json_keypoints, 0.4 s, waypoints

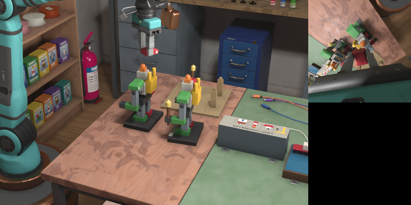R 619 -212 290, 0 -1 -100, -55 83 -1, 37. Camera 607 -1789 937, 2 88 -48, 100 -3 0
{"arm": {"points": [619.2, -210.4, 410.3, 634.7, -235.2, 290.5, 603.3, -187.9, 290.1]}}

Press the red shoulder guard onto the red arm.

{"arm": {"points": [625.8, -160.7, 346.5, 646.6, -171.5, 226.5, 604.9, -150.5, 226.5]}}
